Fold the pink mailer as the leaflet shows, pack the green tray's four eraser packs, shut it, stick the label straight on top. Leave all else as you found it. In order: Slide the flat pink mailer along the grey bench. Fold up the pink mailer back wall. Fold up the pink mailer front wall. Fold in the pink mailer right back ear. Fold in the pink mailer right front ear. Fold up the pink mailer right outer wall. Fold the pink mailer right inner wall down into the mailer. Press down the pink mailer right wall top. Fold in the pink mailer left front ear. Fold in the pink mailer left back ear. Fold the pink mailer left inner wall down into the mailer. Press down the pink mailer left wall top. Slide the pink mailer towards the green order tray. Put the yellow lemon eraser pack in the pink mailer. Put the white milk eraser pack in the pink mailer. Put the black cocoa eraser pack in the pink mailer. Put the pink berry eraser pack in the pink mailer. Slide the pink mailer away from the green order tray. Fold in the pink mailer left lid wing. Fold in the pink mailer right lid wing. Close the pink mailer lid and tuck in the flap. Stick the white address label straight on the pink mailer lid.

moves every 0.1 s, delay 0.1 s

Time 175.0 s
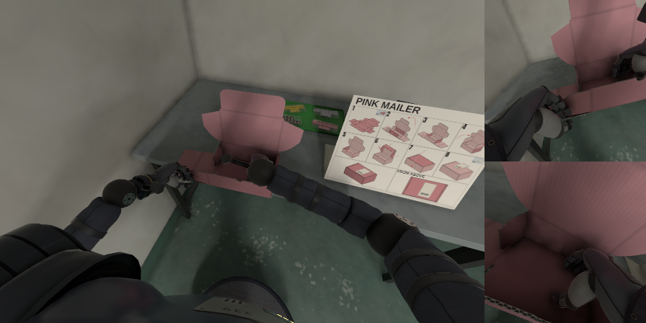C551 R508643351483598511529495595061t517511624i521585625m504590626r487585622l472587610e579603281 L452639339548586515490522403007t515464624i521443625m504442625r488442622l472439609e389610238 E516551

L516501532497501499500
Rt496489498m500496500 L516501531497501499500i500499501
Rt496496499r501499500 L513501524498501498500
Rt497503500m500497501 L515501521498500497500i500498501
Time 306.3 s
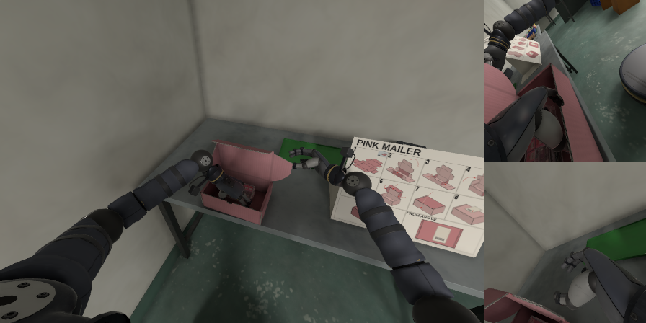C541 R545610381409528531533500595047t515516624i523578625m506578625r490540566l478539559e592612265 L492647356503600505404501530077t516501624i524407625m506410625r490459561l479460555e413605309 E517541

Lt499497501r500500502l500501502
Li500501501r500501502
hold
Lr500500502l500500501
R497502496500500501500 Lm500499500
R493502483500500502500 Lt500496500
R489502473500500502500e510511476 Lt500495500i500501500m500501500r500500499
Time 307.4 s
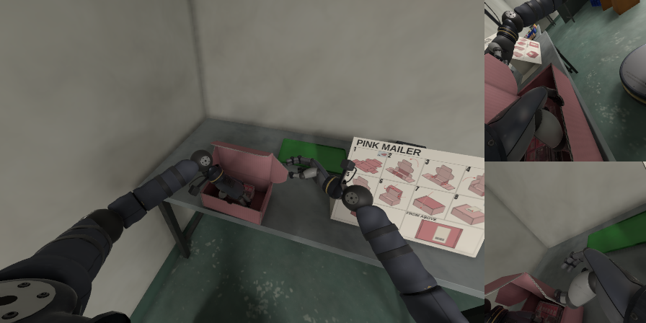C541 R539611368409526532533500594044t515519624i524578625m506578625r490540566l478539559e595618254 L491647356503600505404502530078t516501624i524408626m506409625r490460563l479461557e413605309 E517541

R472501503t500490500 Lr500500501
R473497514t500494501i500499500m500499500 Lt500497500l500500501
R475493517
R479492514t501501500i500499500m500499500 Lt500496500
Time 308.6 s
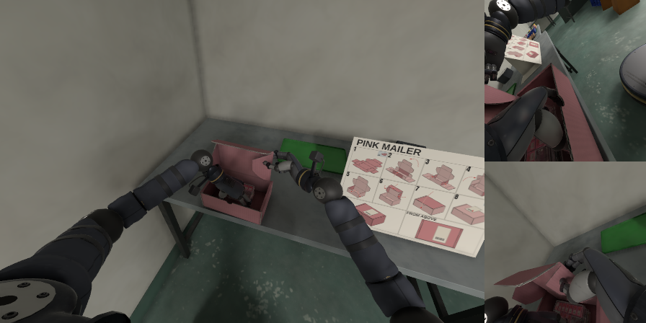C541 R520606372409526532533500594007t515542619i522563623m506564621r490540562l479540556e583619263 L492647356503600505404501530078t516501624i524408625m506408625r490460564l479461558e413605309 E517541

R500496504500500499500t503514495l500501498 Li500500501
R500497504t503517493i499491497m500490497r500501497l500501498 Lr500500499l500500499
R498497505t504518493i499489497m500489497l500501498
R496498506t504519492i499488496m500488496l500501498 L499510499i500500499
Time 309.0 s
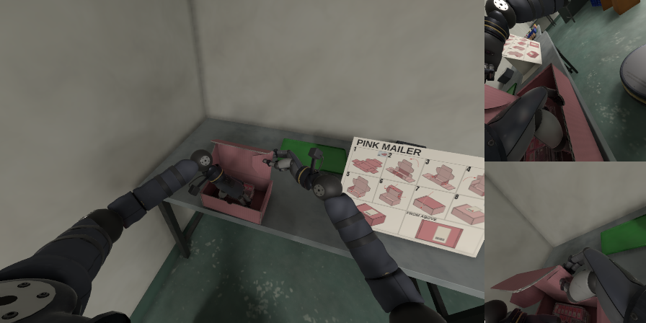C541 R520605373409527533534500594001t514542620i522558623m505559622r490540559l479541553e583618264 L492647356504600505404502529078t516501624i523408626m506408625r490460565l479461559e413605309 E517541

R496498506500499501500t504520491i499487496m500487495r499501499
R497499505500499502500m500486494
Rt503520491m499487494r500501499 Lt500496501
R499499502t503518493i498490496m499488495r500502499 Lr500500501
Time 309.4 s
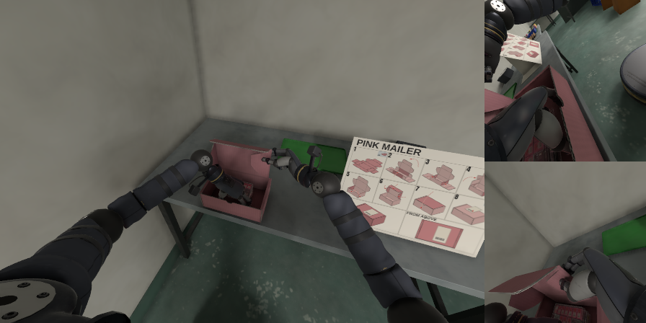C541 R519604375409526532533500594000t514542621i523557624m507558623r490541557l478542551e582617266 L492647357503600505404501529080t514502624i523408625m506408625r490460564l478461558e413605309 E517541

Rt503515494i498491497m499490495
Rt504521490i498489495m499487493 Ll501500501
Rt504523489i498488495m499486493
Rt505525488i498486494m499485492
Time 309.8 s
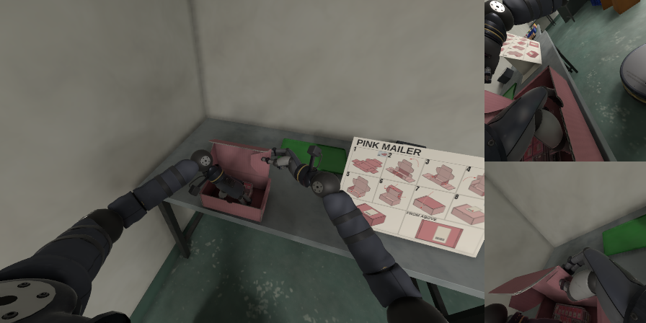C541 R519604376409526532533501594000t514541622i523556624m505557624r490543556l478542551e582617266 L492647356503600505404501529080t514503624i523408625m506408625r490460565l479461558e413605309 E517541

hold
hold
R500500500t505523490i497487495m500486493
R501500499t503516494i498491497m501490496
Rt501505498i499497499m501496499
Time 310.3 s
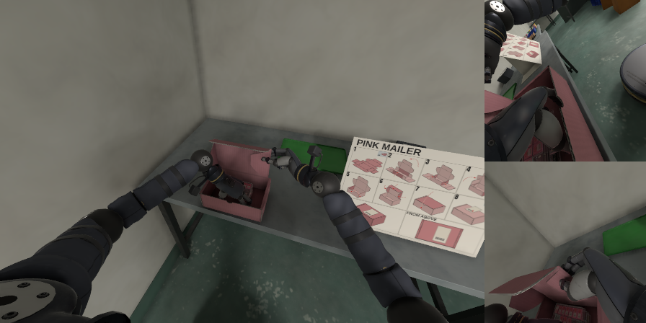C541 R519604375409526532533500594000t514541622i524556624m504557624r490543556l478542551e582617266 L492647356503600505404501529080t514503624i523408625m506408625r490460565l479461559e413605309 E517541

R502501499t500500499i501500500m500500499
R505501498t500499499i501501499m499501499
R508501496t501501499i500499499m499499499
R510502496t501501499i500500499m500499499
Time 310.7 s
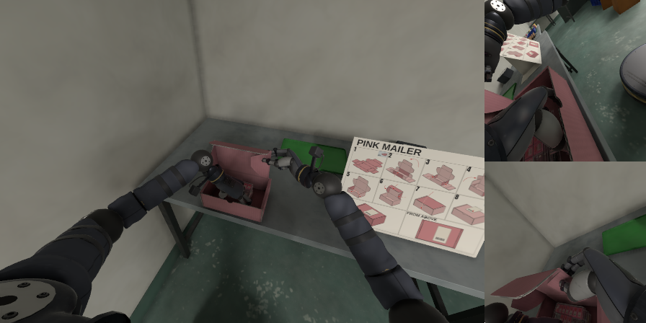C541 R520604374409525532533500594005t513539622i524558625m505560624r490543556l478542551e583618265 L492647356503600505404501529080t514502624i523407625m506408625r490460565l479461559e413605309 E517541

R512504496500499500500t501496500i500504500m500503499
R524506490t501490501i500509500m501508500r500500503l500500503
R535507485t502487502i500510500m501509500r500499504l500499504
R527505489t501492502i499506501m501505501r500498507l501497504
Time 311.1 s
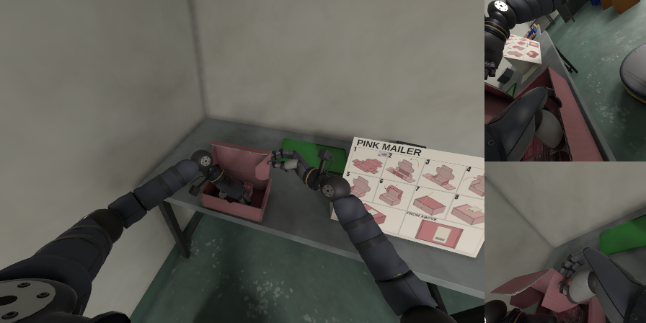C541 R527605371408525531532500595014t514534622i524563624m505564624r490543557l478542552e589617261 L492647356503600505404501529080t514502624i523407625m506408625r490460565l479461559e413605309 E517541

Ri499501501m501500501r500499504l501498505
Rr500500503l500500503
Rr500500502l500500503
Rr500500502
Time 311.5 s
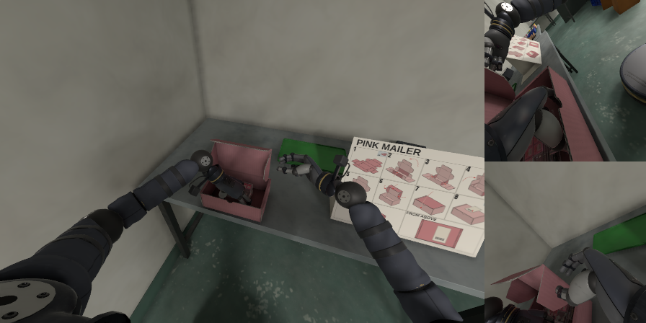C541 R533606368408525531532500595027t515526624i524568625m506568625r490542563l479540557e594617257 L492647356503600505404501529080t514502624i523407625m506408625r490460565l479461559e413605309 E517541

hold
Rr500499501
Rr500499501
hold
Rr500499501
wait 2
R500505501499499500500t500497500i500503500m500503500 L499488500502498498500
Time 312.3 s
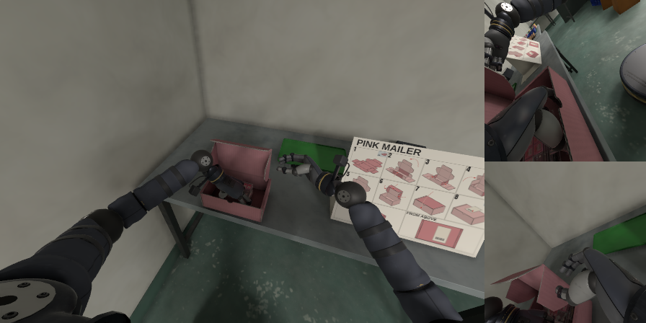C541 R533606368408525531532500595027t515526624i523568625m506568625r490540566l478539559e594617257 L492647356503600505404501529080t514502624i523407625m506408625r490460565l479461559e413605309 E517541

R499509501497498500500t500496500i500504500m500504500 L499467501505497497500
R499509500497497499500t500495500i500505500m500505500 L499450501503496497500
R499508498497497499500 L499448498498495498500t500501500r500500501l500500501
R500509499497498500500t500495500i500505500m500505500 L499454494495490499500t500500499
